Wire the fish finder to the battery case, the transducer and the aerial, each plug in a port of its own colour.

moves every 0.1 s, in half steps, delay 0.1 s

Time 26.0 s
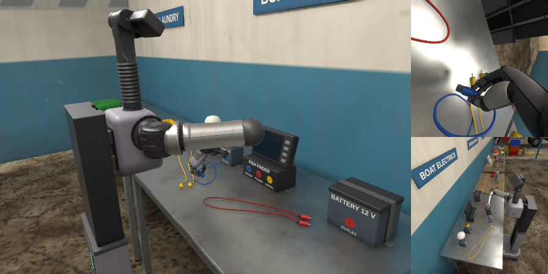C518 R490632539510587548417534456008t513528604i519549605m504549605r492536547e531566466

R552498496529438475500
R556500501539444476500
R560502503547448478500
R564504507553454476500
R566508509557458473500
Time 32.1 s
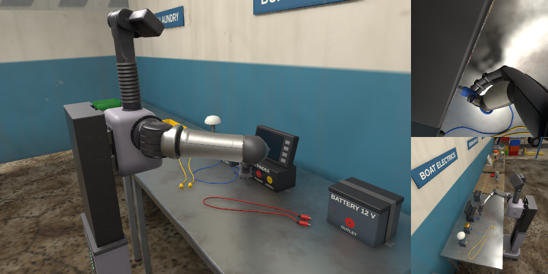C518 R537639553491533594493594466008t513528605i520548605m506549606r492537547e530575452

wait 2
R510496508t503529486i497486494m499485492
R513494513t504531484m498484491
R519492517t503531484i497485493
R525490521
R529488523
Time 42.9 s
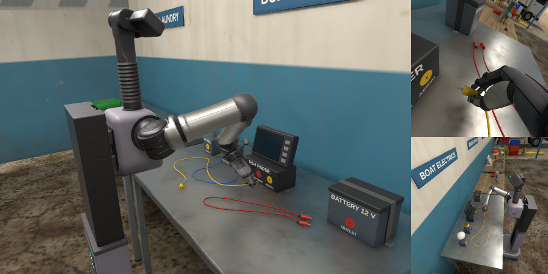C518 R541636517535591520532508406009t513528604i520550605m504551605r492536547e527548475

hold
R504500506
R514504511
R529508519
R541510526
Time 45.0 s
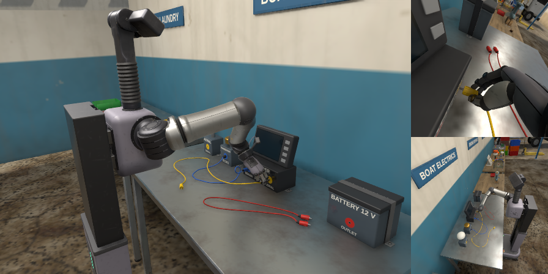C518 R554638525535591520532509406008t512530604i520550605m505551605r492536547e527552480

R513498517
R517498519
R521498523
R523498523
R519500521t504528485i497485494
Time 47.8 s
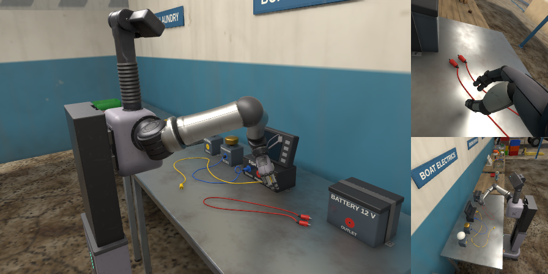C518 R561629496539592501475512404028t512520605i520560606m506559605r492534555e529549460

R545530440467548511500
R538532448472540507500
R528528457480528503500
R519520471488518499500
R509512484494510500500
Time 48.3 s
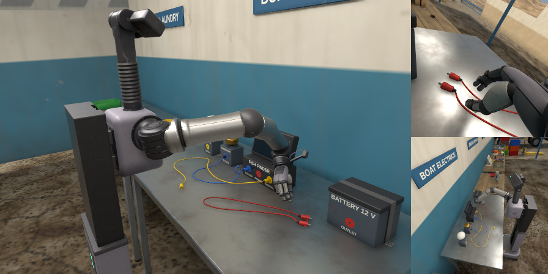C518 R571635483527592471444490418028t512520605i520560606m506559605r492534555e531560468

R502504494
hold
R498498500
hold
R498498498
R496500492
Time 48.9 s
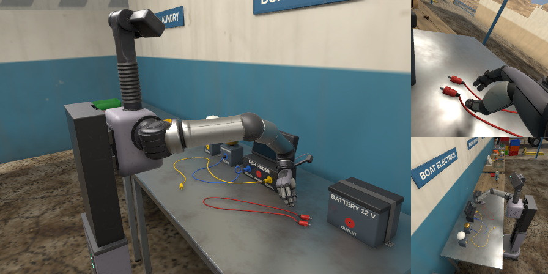C518 R572637480526591467440488421028t512520605i520560606m506559605r492534555e531562469

R497506480
R496514460500502498500
R497520444500504498500
R501526440
R506532446
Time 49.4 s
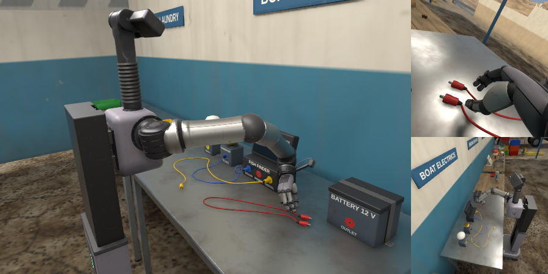C518 R572640473526591467439489422028t512520605i520560606m506559605r492534555e531562465

R512534458
R513532473t500505500i500494500m500496500
R513524483i500493500m500495500
R506516490t500505500i500493499m500495500
Rt500505500i500493499m500495500
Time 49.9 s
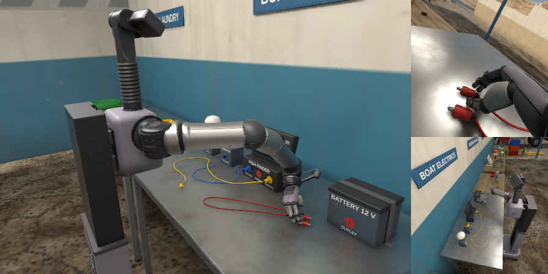C518 R575647465526591467439489422019t512523605i520555606m506556605r492534555e531566462

Rt500504500i500494500m500495500
R498500500t500504500m500495500
Rt500501500i500499500m500499500
Rt501509497i499497498m499497498r500500499
Rt502517494i499493497m499493497r500500497
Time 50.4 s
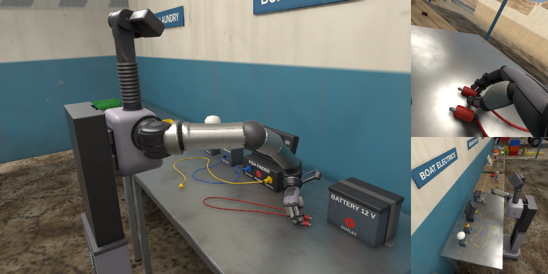C518 R575647465526591467439489422012t513526605i520550606m506552606r492534555e531567462

Rt502519493i499491496m499492496
Rt501514495i499492497m500493497
Rt501516494i498491496m500492496r500500498
Rt501512496i498493498m500494498r500500498
Rr500500498
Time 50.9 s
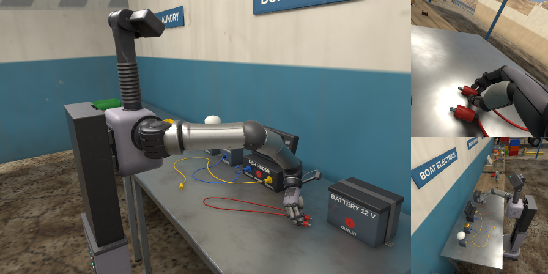C518 R575647465526591467439489422009t513529604i520550605m505551605r492534552e531567462

R498494498r500500498
R498486496502496500500t501514495i498492497m499494497r500500498
R501472486506486498500t501513496r500500498
R501456474510474496500i499492497m500494497r500501498
R504448458514460495500
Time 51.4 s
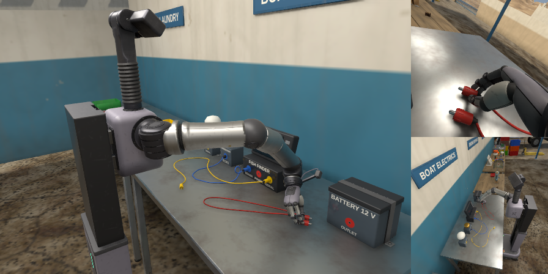C518 R575645464528591470442491419009t513528604i519550605m505550605r492534549e531565460

R507446444516448495500t501514495
R511454432514440495500t502516494i498491497m500493497r500501499
R515464425510434494500t501514495i498492497m500494498
R522476421508430496500t501513496m500495498
R530486421506428498500i499493497e436508373
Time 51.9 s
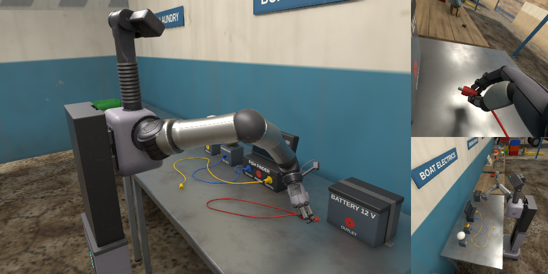C518 R578635451539592493479501402009t513528604i520550605m506551605r492536547e526552437

R535496430508430500500
R537502442510438500500t502514495i499492497m499494497
R534506459510452498500t502516494i498491497m499493497
R527506473508468498500t502514495i498492497m499494497
R519504487504482498500t501513496i498493498
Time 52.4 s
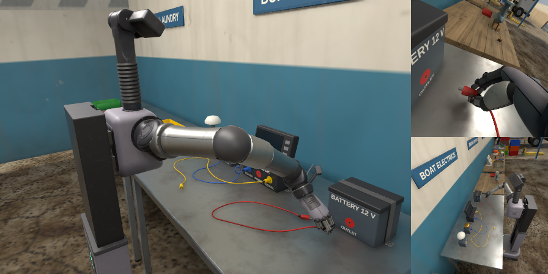C518 R586635439536591517525508403009t513529604i520550605m505551605r492536547e513556414

R510502494502492498500
Rm500495498
hold
hold
hold
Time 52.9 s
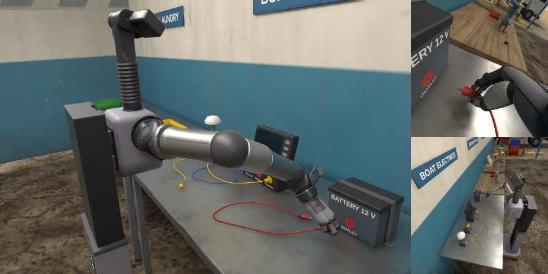C518 R588636437536591521530510405009t512528604i519550605m505551605r492536547e511558412

hold
R498496504
hold
R500496504
R500498502
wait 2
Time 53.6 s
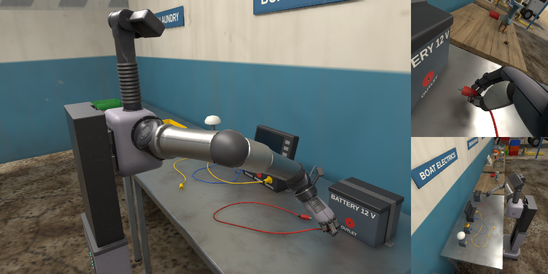C518 R588635438536591521530510405009t512528604i519550605m505551605r492536547e511558412

hold
R506500504
R516502511502502500500
R531506519
R543508528502504502500
R547508530502504502500i499492497
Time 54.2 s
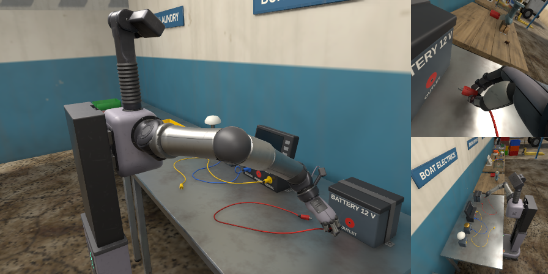C518 R590636439536591521529510405009t512528604i519550605m505551605r492536547e514556415

R547506530
R537502524
R529500519
R521498515
R515498513
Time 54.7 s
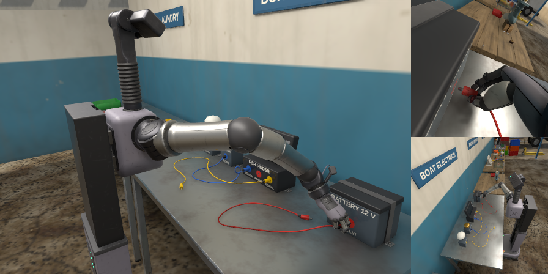C518 R600638444536591521527511404009t512528604i519550605m505551605r492536547e522555427

R512498509
R510496508t501513495i499492497
Rt502515494i499490496m500493497
R506498508t503517493m500491496
Rt504517493i498489495m500490496
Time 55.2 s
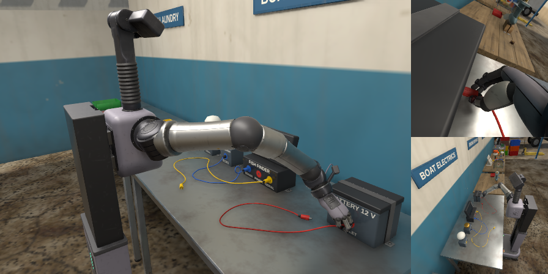C518 R602638445536591521527511404009t510529604i520550605m505552605r492536547e523555430

hold
hold
R505496512t505524489i498485494m500486494
R507496518t506526488i497484493m500485493
R513496523i497484493
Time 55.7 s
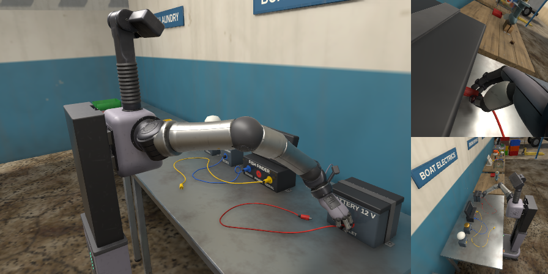C518 R602638445536591521527511404008t511530603i520549605m505552605r492536547e523555430

R519494529
R521496531
R523496533t505527486i498485494
hold
hold
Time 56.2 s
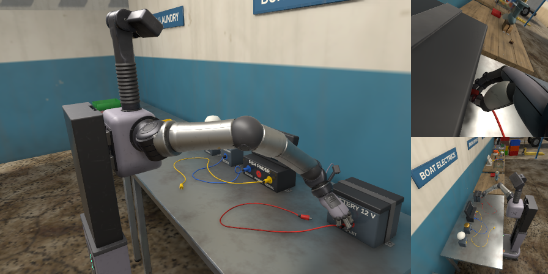C518 R603638447536591520526511404008t511531603i521550605m506552605r492536547e525556433

hold
hold
R513498523
R511498519t504520491i496489496m499487495
R505498512t501507498i499496499m499495499
R502498506t500499500i501500500m500501500
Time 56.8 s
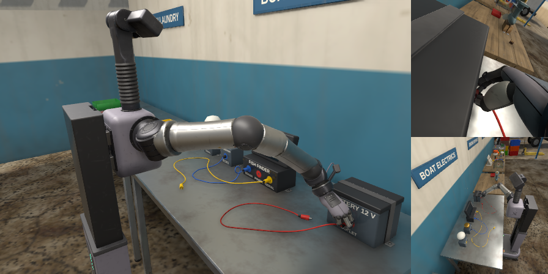C518 R603638447536591520526511404008t511532603i521552606m505554605r492536547e525555433

R496496502t500498500i501501500m501502500
R490494498t500496500i500502500m501502500
R480486495500500500500t500495500i500503499m501503500
R472476497500504500500t501491501i499507499m500506500r500499504
R456464504496512500500t501492501i498506499m500506499
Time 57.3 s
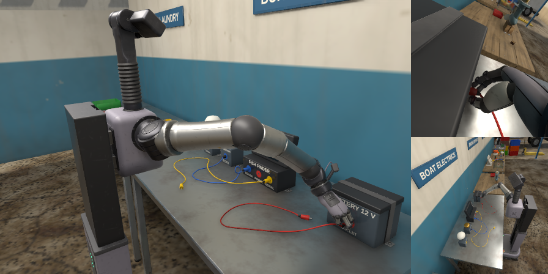C518 R601636447536591520526511404019t511526603i522556605m506559606r492535548e523554429

R443458517492522500500t501493501i498504500m499501500r500500505
R432460537490534498500t501496501r500499505
R427466557488544495500
R429476575492550496500r500499503
R432486585498556496500
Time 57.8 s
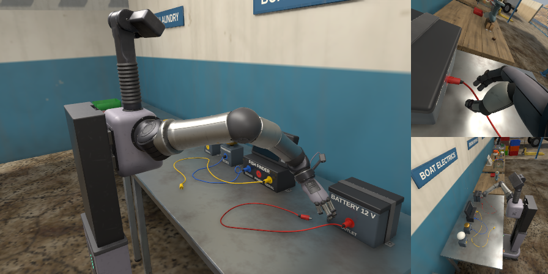C518 R589629452540591508506506400029t512519605i520560605m505560606r492534554e522549429

R438498591502558500500
R446506594500560504500
R452516592494558510500
R460524588485558513500
R467532577481552513500
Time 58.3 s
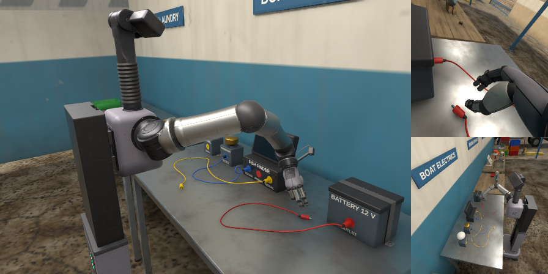C518 R577629470538592488464503407029t512519605i520560605m505560606r492534555e528549448

R473536563479544511500
R480532543484532507500
R487524527488520503500
R493512514
hold
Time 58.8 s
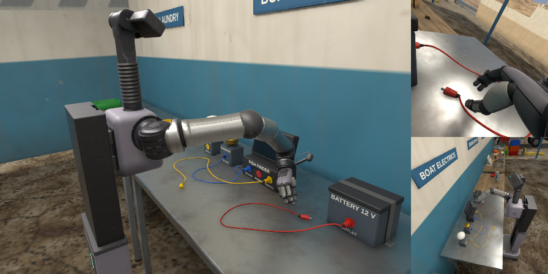C518 R572636481526591467440489421029t512519605i520560605m505560606r492534555e530560469

hold
R498498500500500500500
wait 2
R500502496502502498500
R504508492
R513520483504504496500
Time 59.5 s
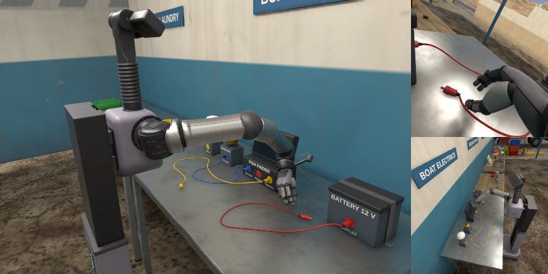C518 R572637481526591467439489421029t512519605i520560605m505560606r492534555e530562471

R519528477506506494500
R523534473
R523534475504504496500
R519532479
R515526485t500505500i500496500m500495500
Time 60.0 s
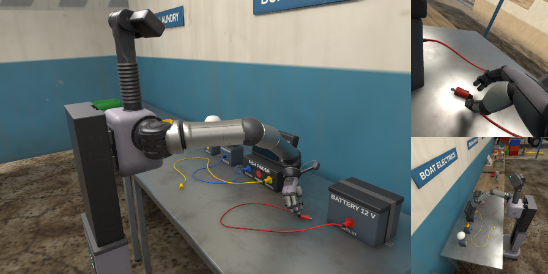C518 R577644476527591469436493423029t512519605i520560605m505560606r492534555e531566469

R508518490t500506500m500494500
R504510494i500496500m500494500
Rt500505500i500495500m500494500
R498500500t500505500m500494500
Rt500505500i500495500m500494500
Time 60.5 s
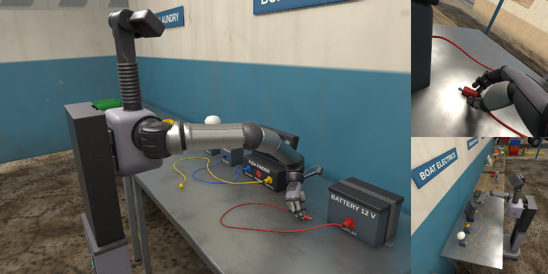C518 R579647474527591469436493423016t513525605i520554605m505553606r492534555e531570470

Rt500500499i500495500m500499499
Rt500500499i500495500
Ri500495500
Rt500506499i499499499m500497499
Rt501514496i499496498m500493498r500500498
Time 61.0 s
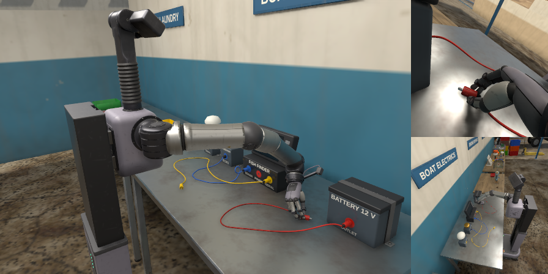C518 R579647474527591469436493423012t513525604i520549606m505552605r492534555e531570470

Rt502521492i498492496m500490496
R498498502t502517494m499492497r500500497
R492492508502498500500t501514495i499493497m499493497
R483482515504494498500t501513496r500500498
R469468531510486496500r500500498
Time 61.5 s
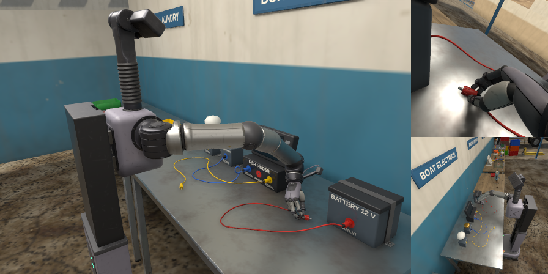C518 R578647474527591470437494423009t513528604i520549605m505550605r492534552e531570470

R454456544516478495500
R437452557524468491500t501516495i498492498m500493497r500500498
R427454567531460487500t502518493i498491497m500492496r500500498
R421462572535454484500t502520492i498490496m500491496r500500498
R416470576535452484500r500501498e488450453
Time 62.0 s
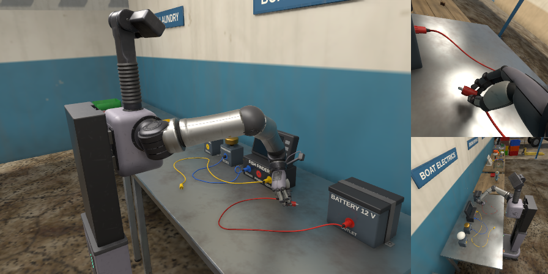C518 R568638486537592491454510412008t513529604i520549605m505550605r492534549e530555462

R412476582527452485500
R412480588516450491500
R412484596502450496500
R411490602492450500500r500501499
R413496608482450501500t501516494i498492497m500492497
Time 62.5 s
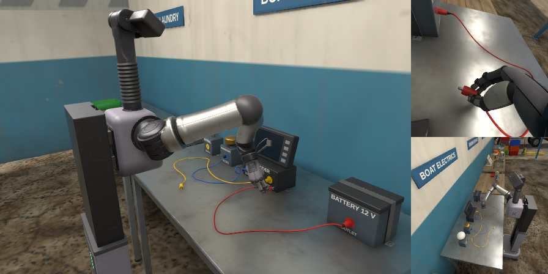C518 R550634505542588519490526404008t513529604i521549605m505550605r492535548e528547460

R417500610478450501500t501513496i498493498m500493498
R427506607478454499500
R442508597484460497500m499493497
R461510576490470496500
R478508553496480496500
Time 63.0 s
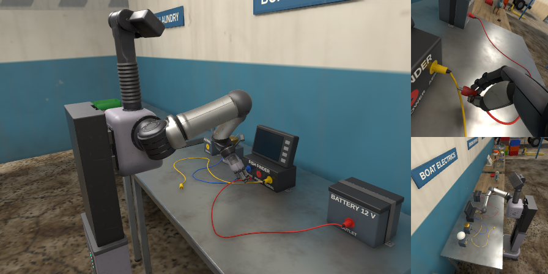C518 R534635527536591520523512403009t513528604i520549605m505550606r492536547e524547484

R489504528
hold
hold
hold
hold
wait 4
